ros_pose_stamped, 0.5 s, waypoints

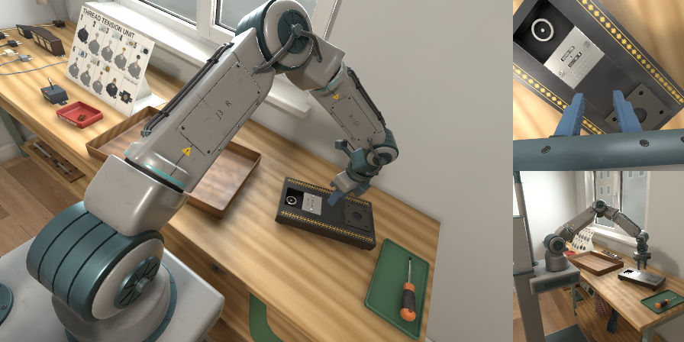R 606 -204 116, 11 8 -99, 92 -38 7, 35. Base. Camera 3 -196 662, 66 29 -69, 55 -81 18
pose: {position: {x: 0.6064, y: -0.2037, z: 0.1160}, orientation: {x: -0.827, y: -0.558, z: -0.066, w: 0.002}}
gripper: {position: 0.0352}
base: {forward: 0.0000, left: 0.0000, turn_left: 0.000}

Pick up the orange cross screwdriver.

pose: {position: {x: 0.6287, y: -0.3844, z: 0.1273}, orientation: {x: -0.915, y: -0.334, z: -0.225, w: 0.010}}
